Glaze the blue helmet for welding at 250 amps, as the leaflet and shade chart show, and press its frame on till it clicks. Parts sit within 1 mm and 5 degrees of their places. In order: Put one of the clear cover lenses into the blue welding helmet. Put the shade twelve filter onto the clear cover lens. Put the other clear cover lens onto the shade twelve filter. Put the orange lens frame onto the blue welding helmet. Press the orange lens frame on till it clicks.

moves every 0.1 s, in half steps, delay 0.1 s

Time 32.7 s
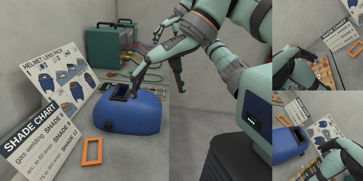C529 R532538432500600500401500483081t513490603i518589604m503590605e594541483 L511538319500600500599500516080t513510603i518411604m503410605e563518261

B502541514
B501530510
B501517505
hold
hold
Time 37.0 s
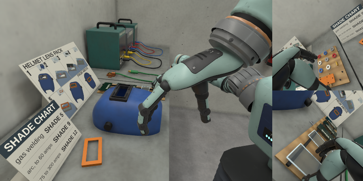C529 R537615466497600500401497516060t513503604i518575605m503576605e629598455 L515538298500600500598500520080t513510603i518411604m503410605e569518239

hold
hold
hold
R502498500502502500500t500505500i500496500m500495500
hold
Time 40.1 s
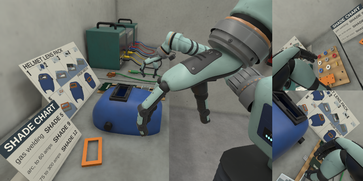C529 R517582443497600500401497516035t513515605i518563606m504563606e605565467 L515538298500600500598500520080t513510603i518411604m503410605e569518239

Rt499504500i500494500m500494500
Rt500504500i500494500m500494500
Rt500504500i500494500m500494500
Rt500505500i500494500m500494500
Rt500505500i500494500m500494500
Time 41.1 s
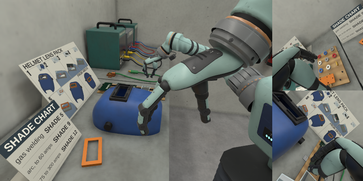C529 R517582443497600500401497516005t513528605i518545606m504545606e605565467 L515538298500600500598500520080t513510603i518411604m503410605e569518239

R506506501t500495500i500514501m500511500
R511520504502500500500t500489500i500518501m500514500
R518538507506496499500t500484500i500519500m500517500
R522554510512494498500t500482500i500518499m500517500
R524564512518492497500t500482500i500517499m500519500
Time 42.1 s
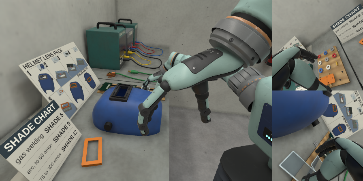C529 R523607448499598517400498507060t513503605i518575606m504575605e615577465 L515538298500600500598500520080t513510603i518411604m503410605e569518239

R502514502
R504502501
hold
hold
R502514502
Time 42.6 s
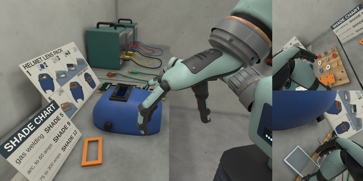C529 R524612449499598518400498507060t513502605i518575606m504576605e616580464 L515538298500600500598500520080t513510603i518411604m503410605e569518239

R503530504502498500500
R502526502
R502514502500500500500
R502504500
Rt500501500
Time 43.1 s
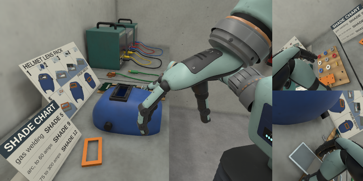C529 R524618450500598519400499506061t513502605i518575606m504576605e617583464 L515538298500600500598500520080t513510603i518411604m503410605e569518239

R502502502
hold
Rt501502500i500498500m500497500
R502500500500500500500t501504500i500496500m500495500
R502498498t500505500m500495500
R502496498500500500500i500496500m500495500
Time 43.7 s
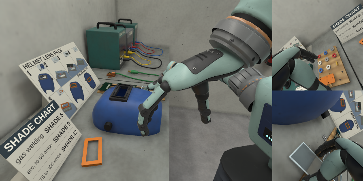C529 R524618450501598519400500506058t512503604i518574606m504573605e617582464 L515538298500600500598500520080t513510603i518411604m503410605e569518239

Rt501505500i500496500m500495500
Rt501505500i500496500m500495500
Rt501505500i500496500m500495500
Rt501501500i500495500m500499500
Ri500495500
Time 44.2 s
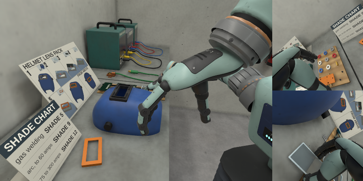C529 R524618450501598519400500506048t512507604i518567606m504567606e616582464 L515538298500600500598500520080t513510603i518411604m503410605e569518239

Rt500503500i500499499m500498499
Rt500504500
hold
R503496495m500499500
R504498491498500500500
R506498487
R507498484496500501500
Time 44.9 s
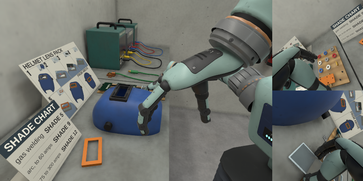C529 R524618449501598518400500506047t512507604i518567605m504566605e617582464 L515538298500600500598500520080t513510603i518411604m503410605e569518239

R507498484
R506498489498500500500
R505498493
hold
hold
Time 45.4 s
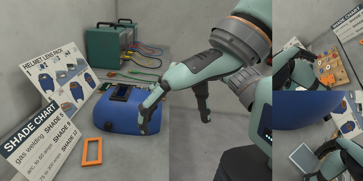C529 R525618446501599516400500506047t512507604i518567605m504566605e617582464 L515538298500600500598500520080t513510603i518411604m503410605e569518239

Rt500502500m500499500
Rt500501500
Rt500499500i500501500m500501500
Rt500498500i500502500
Rt500498500i500503500m500502500
Rt500497500i500503500m500503500
Rt500495500i500506500m500507500
Rt500498500m500507500
hold
Ri500502501
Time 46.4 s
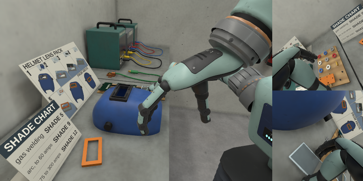C529 R525618446501599516400500506059t512502604i518574605m503574605e617582464 L515538298500600500598500520080t513510603i518411604m503410605e569518239

hold
R502498500500504502500
R504498499501506504500
R504498501
R505498503
R504498501
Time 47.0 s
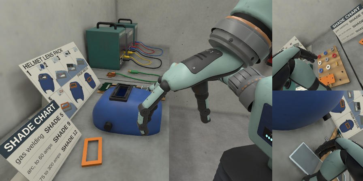C529 R525619446500599516400498509060t512503604i518576606m503575605e618583464 L515538298500600500598500520080t513510603i518411604m503410605e569518239

hold
hold
Rt501504500i500499500m500497500
Rt501506500i500497500m500495500
Rt500506500m500495500
Rt500505500i500497500m500495500
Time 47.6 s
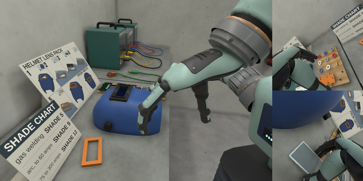C529 R526619447500599516400498509054t513506604i518574606m503572605e618583463 L515538298500600500598500520080t513510603i518411604m503410605e569518239

Rt500505500i500497500m500495500
Rt500500501i500497500m500499500
Ri500496500
hold
Rt500498500i500496500
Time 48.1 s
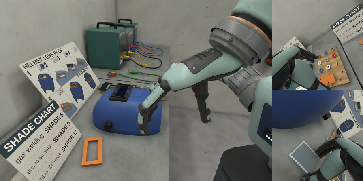C529 R525619447500599516400498509050t513507605i518570606m503570606e618583463 L515538298500600500598500520080t513510603i518411604m503410605e569518239

Rt500501500i500500499m500499500
hold
Ri500501500
hold
hold
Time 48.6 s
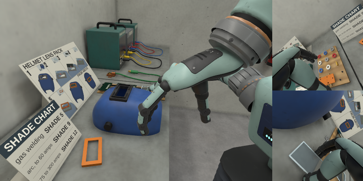C529 R526619447500599516400498509050t513507605i518570605m503569606e618583463 L515538298500600500598500520080t513510603i518411604m503410605e569518239

hold
hold
R502490500
R502482498e494500501
R502470498
R502454500
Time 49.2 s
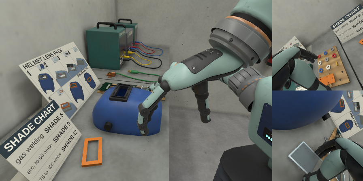C529 R525617447500599516400498509050t513507605i518570606m503569606e618583464 L515538298500600500598500520080t513510603i518411604m503410605e569518239

R504434499
R504418499498500500500
R502406500496502501500
R502398500496502501500
R502394498496502501500
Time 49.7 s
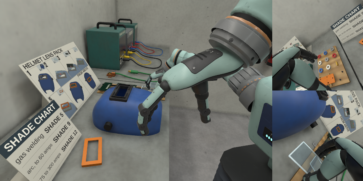C529 R526599447499599514400498510050t513507605i518570606m503569606e616574466 L515538298500600500598500520080t513510603i518411604m503410605e569518239

R502394498496502499500
R502394500496502499500
R502394500496502501500
R502396500496502501500
R497400496496502501500
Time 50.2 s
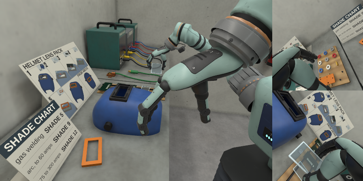C529 R526570447499600510401498511050t513507605i518570606m503569606e609560467 L515538298500600500598500520080t513510603i518411604m503410605e569518239

R479428475496502501500
R459464455496502499500
R447506444496502499500
R443540441496502501500
R443556441494502503500
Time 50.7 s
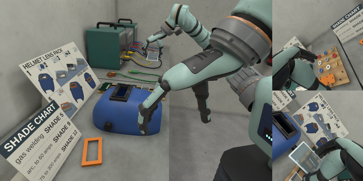C529 R517556438501600505401500513050t513507605i518570606m503569606e597548464 L515538298500600500598500520080t513510603i518411604m503410605e569518239

R445558441494502503500
R444554439496502503500
R442550437496502503500
R437542434
R437534434496500503500
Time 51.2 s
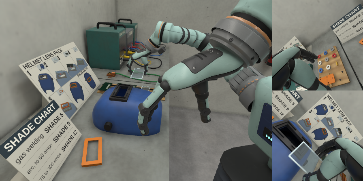C529 R500572422500600501401500515050t513507605i518570606m503569606e584542460 L515538298500600500598500520080t513510603i518411604m503410605e569518239

R445524441
R455516451
R467510465500500502500
R479506475
R492502487
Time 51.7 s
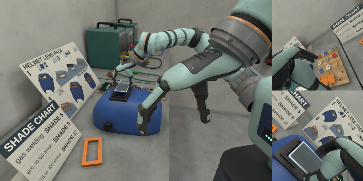C529 R486579407500600500401500515050t513507605i518570606m503569606e568535450 L515538298500600500598500520080t513510603i518411604m503410605e569518239

hold
hold
R506504499500500498500
R506512499501500496500
R504512497
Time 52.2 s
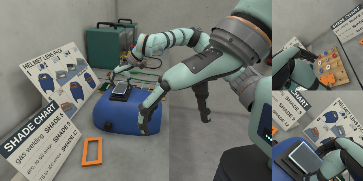C529 R484580406501600499401501515050t513507605i518570606m503569606e567535449 L515538298500600500598500520080t513510603i518411604m503410605e569518239

R504508497e495494493
Re499490494
hold
hold
hold
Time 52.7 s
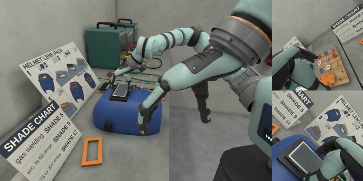C529 R485582406502600500401502515050t513507605i518570606m503569606e567534448 L515538298500600500598500520080t513510603i518411604m503410605e569518239

hold
Rt500501500
Rt500499500i500501500m500501500
Rt500498500i500502500m500502500
Rt500497500i500503500m500503500
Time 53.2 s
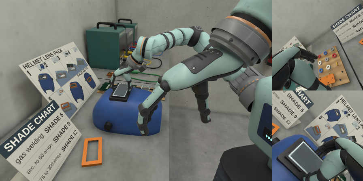C529 R485582406502600500401502515050t513507605i518570606m503569605e567534448 L515538298500600500598500520080t513510603i518411604m503410605e569518239

Rm500503500
Rt500499500m500503500
Rt500501500i500501500
Rm500502500
hold
Rt500501500
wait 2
R502488500m500501501
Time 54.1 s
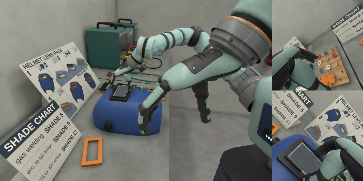C529 R485582406502600500401502515055t513506605i518573606m503573605e567534448 L515538298500600500598500520080t513510603i518411604m503410605e569518239

R502476502
R499466518t500499500i500502500m500502500
R495462541t500498500
R490468569i500502500
R488472590500502500500
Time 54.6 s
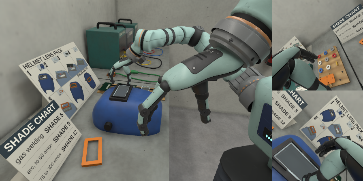C529 R483576412502600500401502515058t513505605i518575606m503575606e569534449 L515538298500600500598500520080t513510603i518411604m503410605e569518239

R487470598
R487466596500502502500
R486458592
R487448588502504502500
R489440583
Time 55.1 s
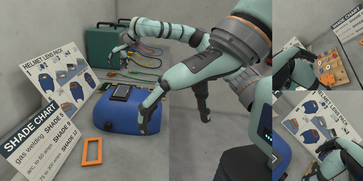C529 R479567439502600499401502517059t513504605i518575606m503576606e573536453 L515538298500600500598500520080t513510603i518411604m503410605e569518239

R488436581503502504500
R488434579503504504500
R489436575
R493448560502502502500e459486463
R494462548503502504500e459492467
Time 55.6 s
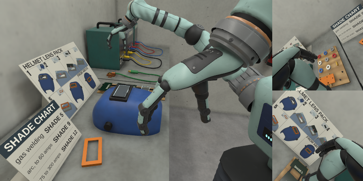C529 R475551462500600499402500519059t513504605i518575606m503576606e567532447 L515538298500600500598500520080t513510603i518411604m503410605e569518239

R494472544e449494454
R493478542502502502500e433500435
R495516538502504502500e460516471
R495560531502504502500
R500584522
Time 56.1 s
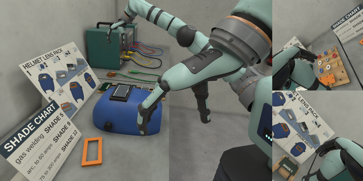C529 R473550474499600500402499521059t513504605i518575606m503576606e556532437 L515538298500600500598500520080t513510603i518411604m503410605e569518239

R503594508500502502500
R506600497500504502500e542516541
R505600493e527510524
R505602493498502502500e513510514
R505602495e503512508
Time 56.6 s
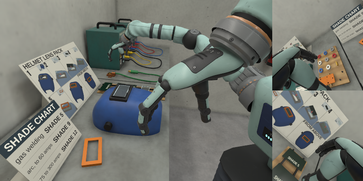C529 R473578476498600501403498523059t513504605i518575606m503576605e566538449 L515538298500600500598500520080t513510603i518411604m503410605e569518238

R506602497e492512499
R506598497e482510491
R506584497
R503566495500502502500
R503546495
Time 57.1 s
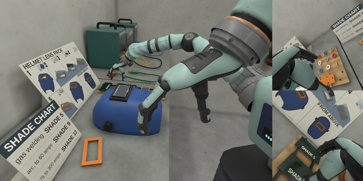C529 R473605476497600500403497524059t513504605i518575606m503576605e565541449 L515538298500600500598500520080t513510603i518411604m503410605e569518239

R504530497
R506512497
hold
hold
R504496497
hold
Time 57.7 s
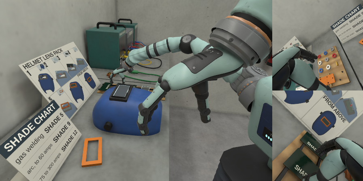C529 R473611476497600500403497524059t513504605i518575606m503576605e563543449 L515538298500600500598500520080t513510603i518411604m503410605e569518239

hold
hold
R504494497
hold
R505492495
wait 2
